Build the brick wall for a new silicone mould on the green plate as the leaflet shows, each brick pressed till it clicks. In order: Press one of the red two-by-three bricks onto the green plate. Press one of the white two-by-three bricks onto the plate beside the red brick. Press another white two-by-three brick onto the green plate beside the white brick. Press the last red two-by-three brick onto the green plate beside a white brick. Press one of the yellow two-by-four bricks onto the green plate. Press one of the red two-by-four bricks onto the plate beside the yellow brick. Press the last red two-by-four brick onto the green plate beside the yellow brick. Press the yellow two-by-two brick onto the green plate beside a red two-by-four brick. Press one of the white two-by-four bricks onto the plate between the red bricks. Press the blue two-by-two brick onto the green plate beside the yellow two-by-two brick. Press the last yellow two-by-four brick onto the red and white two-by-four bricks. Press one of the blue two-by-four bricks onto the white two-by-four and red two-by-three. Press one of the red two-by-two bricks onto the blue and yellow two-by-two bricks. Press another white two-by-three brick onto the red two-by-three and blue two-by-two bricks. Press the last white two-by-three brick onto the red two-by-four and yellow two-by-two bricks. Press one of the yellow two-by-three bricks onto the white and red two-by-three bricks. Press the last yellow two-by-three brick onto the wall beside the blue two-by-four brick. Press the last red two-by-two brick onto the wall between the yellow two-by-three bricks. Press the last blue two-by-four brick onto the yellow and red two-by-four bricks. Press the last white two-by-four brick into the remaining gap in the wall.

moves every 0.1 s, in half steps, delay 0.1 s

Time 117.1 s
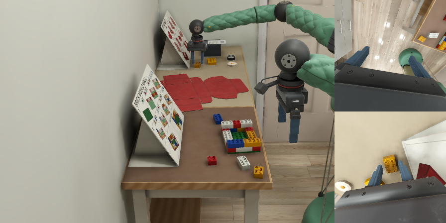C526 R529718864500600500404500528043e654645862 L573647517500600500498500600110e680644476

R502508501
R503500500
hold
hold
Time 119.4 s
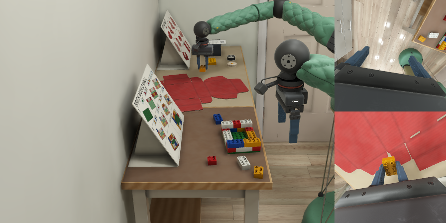C526 R534705802500600501402500520030e645638858 L573647517500600500498500600110e680644476

R513498362498494499500e431474468
R513496362498494499500e423476462
R513498365498494499500e421478458
R513498362497494500500e415474450
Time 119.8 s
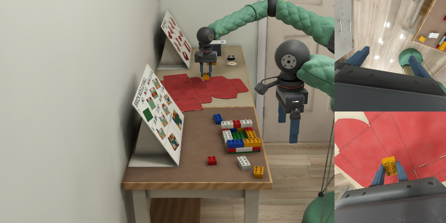C526 R536705773500600500401500515030e631633851 L573647517500600500499500600110e680644476

R513498365499494502500
R512496366499494502500
R511498363500494500500e407480434
R511498363498494499500e406478425
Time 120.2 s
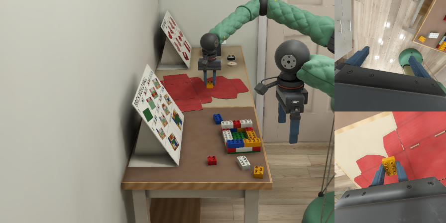C526 R538705744500600500401500511030e613628839 L573647517500600500498500600110e680644476

R512498366e408480419
R513498368499496502500e410484414
R513496365499494502500e411484406
R513496365498492499500e411488396
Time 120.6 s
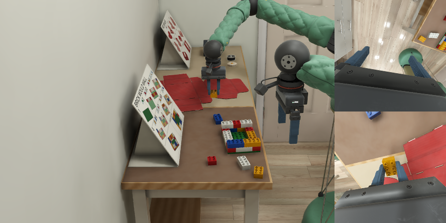C526 R540705715500600500400500507030e595623822 L573647517500600500498500600110e680644476

R512496366498494499500e416490393
R512498366499494502500e422494392
R513498368499494502500e425496385
R513498368499494502500e430498378
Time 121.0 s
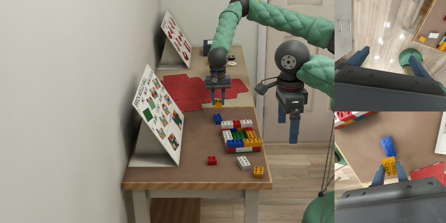C526 R543705685500600500400500502030e579620799 L573647517500600500498500600110e680644476

R512496366499496502500e437500376
R512498369498496499500e443504376
R510498388498494499500e456504391
R509500408
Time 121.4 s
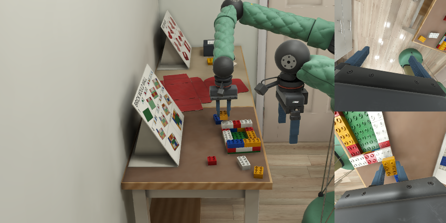C526 R545705657501600500400501499030e568619775 L573647517500600500498500600110e680644476

R508502442499498502500
R504504472
R502500494
R503498500
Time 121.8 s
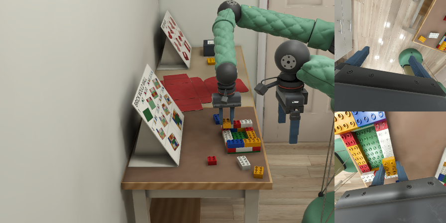C526 R546707646500600500400500497030e566620767 L573647517500600500499500600110e680644476

hold
hold
R502498501
hold
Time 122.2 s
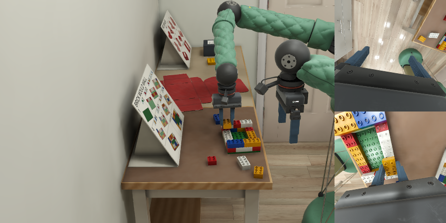C526 R546706646500600500400500497030e566620767 L573647517500600500498500600110e680644476

R503498505
R502498507
hold
hold
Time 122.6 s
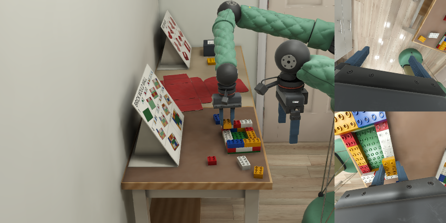C526 R546707646500600500400500497030e566620768 L573647517500600500498500600110e680644476

hold
R503508500
R502520501
R500524503
R502518504
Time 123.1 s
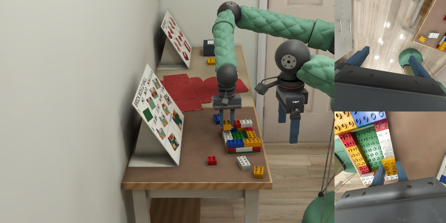C526 R546710646500600500400500497030e565622767 L573647517500600500498500600110e680644476

R503512502
R503512502
R502518501
R502524501
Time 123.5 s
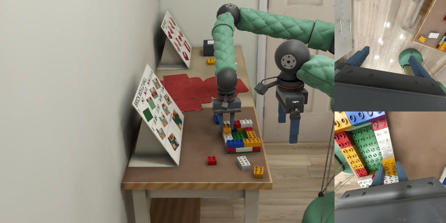C526 R546713646500600500400500497030e565624767 L573647517500600500498500600110e680644476

R502526501
hold
R502512501
R502504501
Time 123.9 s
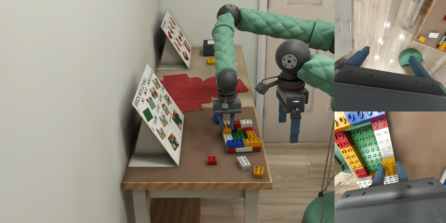C526 R546713646500600500400500497030e565624767 L573647517500600500499500600110e680644476

R502502501
hold
hold
R503502502
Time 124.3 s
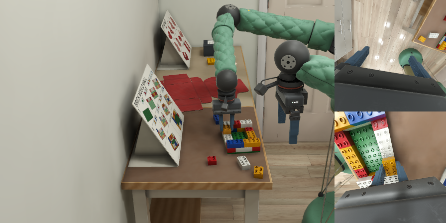C526 R546713646500600500400500497030e565624767 L573647517500600500498500600110e680644476

R503502502500500500513
hold
hold
hold
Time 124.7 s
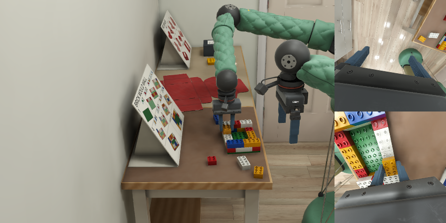C526 R546714646500600500400500497043e565624767 L573647517500600500498500600110e680644476

R502492501
R503468500
R505446494e502478488
R513450464500504500500e495476461
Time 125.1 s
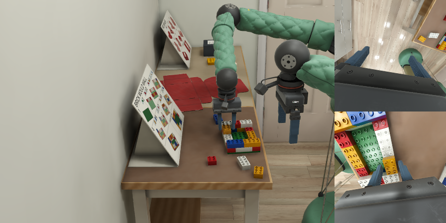C526 R546709646500600500400500497043e565621767 L573647517500600500498500600110e680644476

R521470432500508500500e486488428
R529488403500510500500e480498400
R531494387500512500500
R536498381500512500500
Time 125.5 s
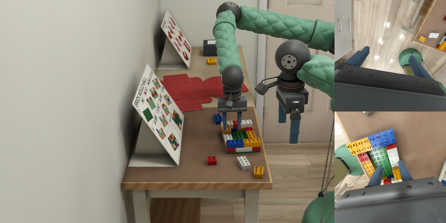C526 R551705627500600500400500504043e562618749 L573647516500600500498500600110e680644476

R537498379500514500500
R536496383499514502500
R537496379499514502500e501508370
R536496381499512502500e507510373
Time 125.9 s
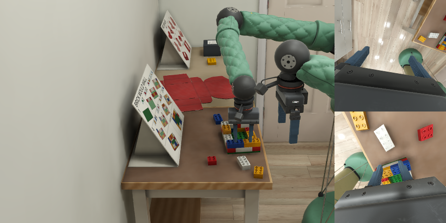C526 R559705601500600501401500514043e561619724 L573647517500600500499500600110e680644476

R534500386499512502500e510518378
R530514401498512499500e512526392
R525528420498510499500e511532409
R516544451
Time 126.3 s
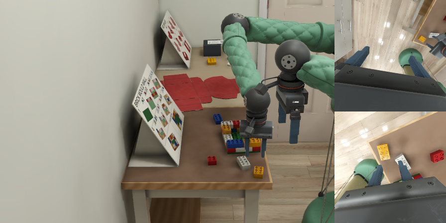C526 R565708579501600501403500523043e564622702 L573647517500600500498500600110e679644476

R510554475499502502500
R503548492
R503534500
R502518504
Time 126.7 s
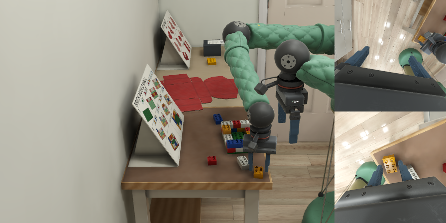C526 R566719575500600500403500523043e564627697 L573647517500600500499500600110e679643476

R502504501
hold
R502496501
hold
hold
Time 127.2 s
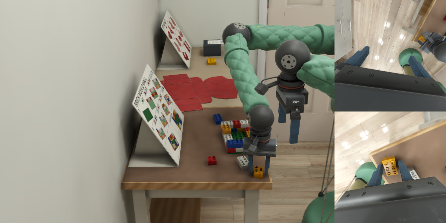C526 R566720575500600500403500523043e564628697 L573647517500600500498500600110e680644476

hold
R502494504
hold
R502496501
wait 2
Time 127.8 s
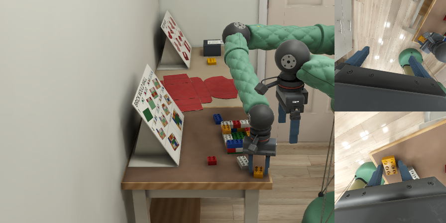C526 R566719576500600500403500523043e564628697 L573647517500600500498500600110e680644476

R502496501500500500460
R502496501500500500460
R503496502500500500460
R503498502500500500490
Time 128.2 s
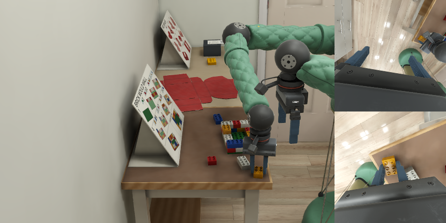C526 R566719575500600500403500523030e564628697 L573647517500600500498500600110e680644476

R500482510500500500490
R494452523499498502490
R482430552499492502500
R469428588500488500500
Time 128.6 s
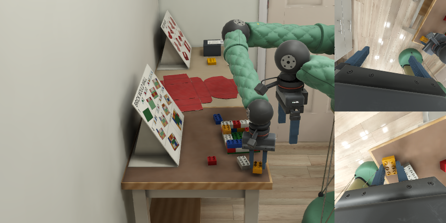C526 R564712580499600500402499521030e563623704 L573647517500600500499500600110e679644476

R459444613501484498500
R457472622501482498500
R456494623501482498500e492502603
R456500620500482500500e496506604
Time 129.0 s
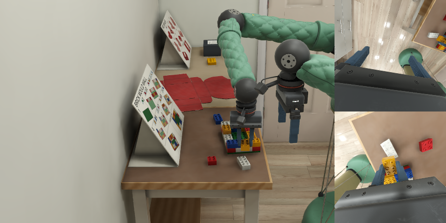C526 R555705605500600500400500509030e561619728 L573647517500600500498500600110e680644476

R460498614500484500500
R466496601502486501500
R477498571502490501500
R487504538500494500500
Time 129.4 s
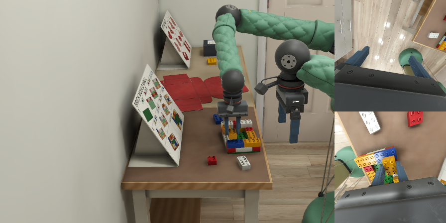C526 R547705625500600500400500498030e562620748 L573647517500600500498500600110e680644476

R495506516
hold
hold
R503498502
